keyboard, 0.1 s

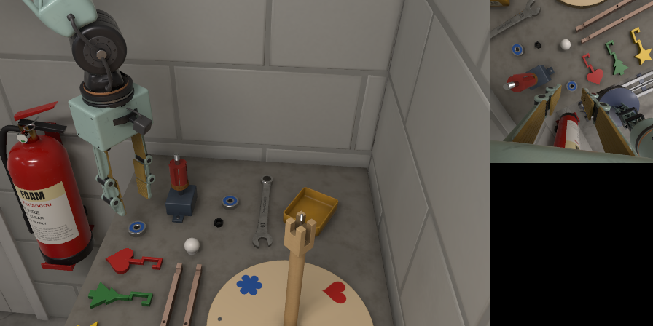R -237 649 714, 1 100 0, -65 1 -76, 56. Base. Camera 756, 0 62 78, 100 0 0

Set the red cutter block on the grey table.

> d6 r20 w6
